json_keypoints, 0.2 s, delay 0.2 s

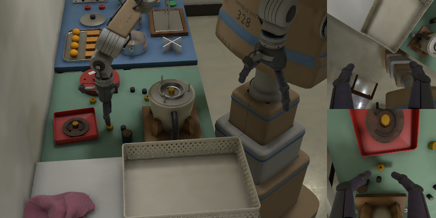R 513 -268 63, -1 0 -100, -60 -80 1, 47, tips 0 -32 146, 0 31 147. L 332 222 381, 0 0 -100, 0 -100 0, 126, tips 0 75 146, 0 -74 147. Base. Camera 1102 774 1103, -47 -59 -65, -78 63 0
{"right": {"points": [514.1, -268.4, 183.1, 532.9, -241.5, 62.9, 493.0, -295.1, 63.3], "thumb": [0.0, -32.5, 146.2], "index": [0.0, 30.9, 146.8]}, "left": {"points": [332.1, 222.3, 501.0, 332.0, 149.4, 380.9, 332.0, 295.5, 381.1], "thumb": [0.0, 74.6, 146.0], "index": [0.0, -74.0, 146.6]}, "base": [0.0, 0.0, 0.000]}

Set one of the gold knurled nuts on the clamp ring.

{"right": {"points": [515.9, -267.6, 176.4, 534.8, -240.0, 56.3, 496.6, -295.8, 56.5], "thumb": [0.0, -32.5, 146.5], "index": [0.0, 31.7, 147.0]}, "left": {"points": [331.9, 222.8, 500.9, 331.8, 149.9, 380.8, 331.8, 296.0, 381.0]}, "base": [0.1, 0.0, 0.000]}
